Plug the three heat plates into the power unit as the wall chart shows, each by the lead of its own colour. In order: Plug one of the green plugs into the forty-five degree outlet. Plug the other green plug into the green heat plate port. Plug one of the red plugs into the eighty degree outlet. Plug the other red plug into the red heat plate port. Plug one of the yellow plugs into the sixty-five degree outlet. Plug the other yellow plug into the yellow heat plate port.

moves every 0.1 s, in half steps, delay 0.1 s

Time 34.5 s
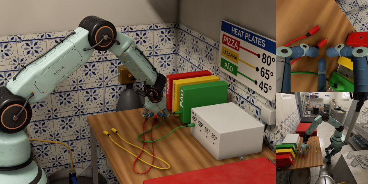C522 R520693672504578563589468534018t500483633i515509633m485508633e467583595

R501502502
R500506506
R500512513
R502520518500502500500
R500524521500504500500m501500500
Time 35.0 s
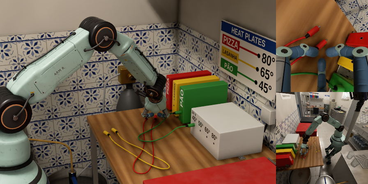C522 R520694674504578563589468534018t500483633i515509633m485508633e468585596

R499524517
R501520510
R501516504
R501516502
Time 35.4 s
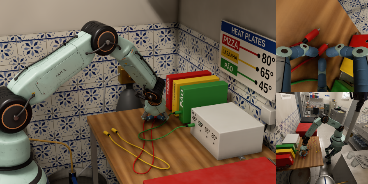C522 R520699677505578563589468532018t500483633i515509633m486509633e469589599

R501512502
R500508500m499500500
hold
hold
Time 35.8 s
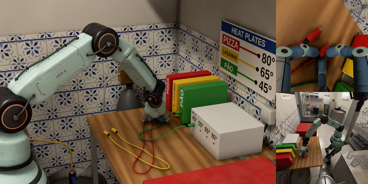C522 R520701677505578563589468532017t500484632i515509633m486509633e469590599

Rt500498501
Rt500504501i496497500m504497500
hold
Rt500504500i496497500m504497500
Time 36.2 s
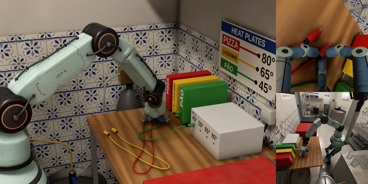C522 R520701677505578563589469532014t500486632i513508633m487508633e469590599

Rt500505500i496497500m504497500
Rt500502499i497498498m503498498
R501506502t500504497i494497496m505497496
R501506502t500504497m505496496
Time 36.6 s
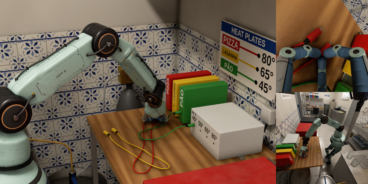C522 R520701677505578563589468532007t500489633i510506632m490506633e469590599

Ri495497498
Ri496497499m506496496
R500502500t500505497i496497499
R500498500i497498499m507495495
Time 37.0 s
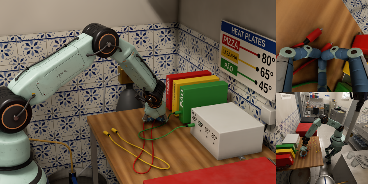C522 R520701677505578563589468532003t500490632i506503629m491506633e469591599

R500494500t500506497i497498499
R500490500t500506496i496498498m508494494
R498482501t500507495i495497497m509494493
R497472499t500508495i494497497m510493492
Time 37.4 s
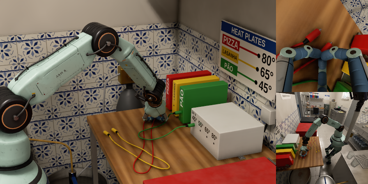C522 R520700677505578563589468532002t500490633i505503629m491506633e469590599

R496462499
R495458497
R497472499
Rt500508494i494496496m511492491
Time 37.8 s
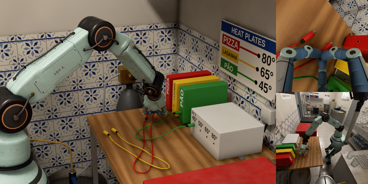C522 R519692677505578563589468532001t500490633i504503629m491506633e467584597

R500500500
hold
R501498497498502501500
R504488486496506501500
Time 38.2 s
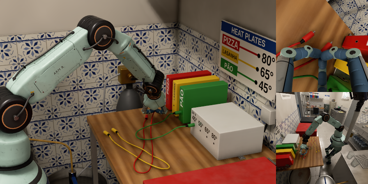C522 R519691677505578563589468532001t500490633i504503629m491506633e466583597

R505478471492512501500
R508470453485520500500
R511468442483524499500
R517472434482528497500t500509493i493496495m512492490
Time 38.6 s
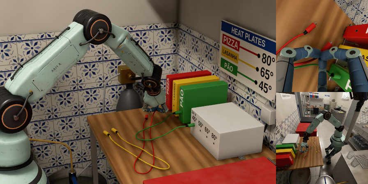C522 R521686669512582556593471524001t500490633i504503629m491506633e464578594

R519480429484532497500t500510493i492495494m513491489
R522488426486534496500t500511492i491494493m514490488
R524496425488532495500i490494492m515490487
R526500424490532495500t500512491
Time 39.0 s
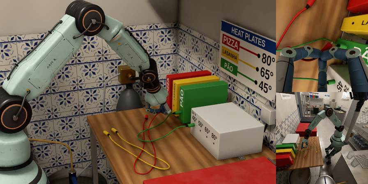C522 R526682653526587542595470505001t500490633i504503629m491506633e459569589

R528500422492534494500
R527500420496534495500
R526500418500534494500
R528500416504534492500t500509494i494496496m511492491
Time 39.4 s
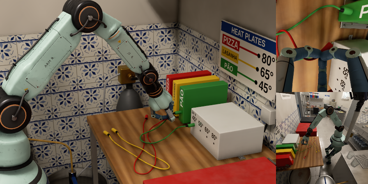C522 R532682635538587531592466482001t500491633i504503629m491506633e458565584

R529502413508534493500t500510493i493495495m512491490
R531500412511532494500t500509494i494496496m511492491
R531500414513530494500i493496495m512492490
R529502413516530497500i494496496m511492491
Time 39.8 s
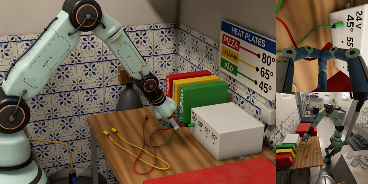C522 R539682617550583525583463458001t500491633i504503630m491506634e458563577

R529504413521528500500
R532508416523526501500
R535514424522526503500
R541518443520522502500
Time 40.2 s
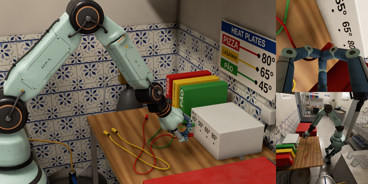C522 R546683599555579527572471436001t500491633i504503630m492506634e461563569

R547520464519516500500
R544518486513508500500
R534512502506502498500
R518504505
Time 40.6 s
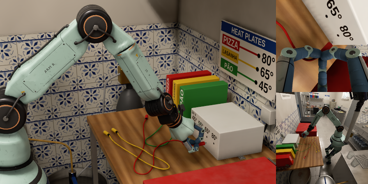C522 R555687593557576530565480427001t500491633i504503630m492506634e468569565

hold
R500500500
hold
R502500499500502500500t500510493i492495494m513491489
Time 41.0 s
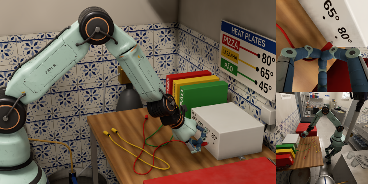C522 R556688593558576530565480427001t500491633i504503630m492506634e470570565

R508498504501502502500t500511492i491494493m514490488
R513498508501504502500t500512491i490494492m515490487
R515500508499506504500
R516500505
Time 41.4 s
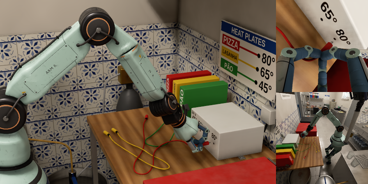C522 R558688594558576529563481425001t500491633i504503630m492506634e470571566

R514502504
R511506501500502500500
R508510498
R508508498
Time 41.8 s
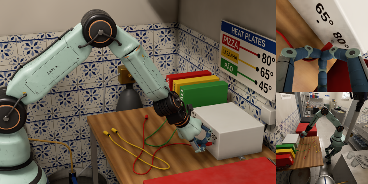C522 R561689595557577528562482424001t500491633i504503630m492506634e471572566

R508504499
R509502501i489493492m516489486
R509500503t500514490i488492490m517488484
R512500505t500515489i486492488m519487482
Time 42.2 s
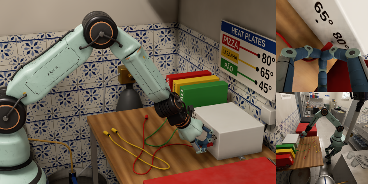C522 R562689595557577528562481424000t500490633i504503630m492506634e472574566

R518500505t500516488i485491487m520487481
R523498507
R526498509m520487480
R524502509
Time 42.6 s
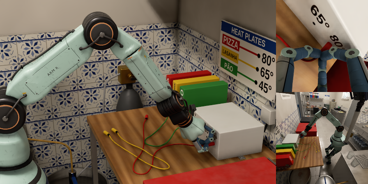C522 R564689596557578528563482424000t500490633i503502629m491506634e473574567

R525502507
hold
R516502503
R507502502
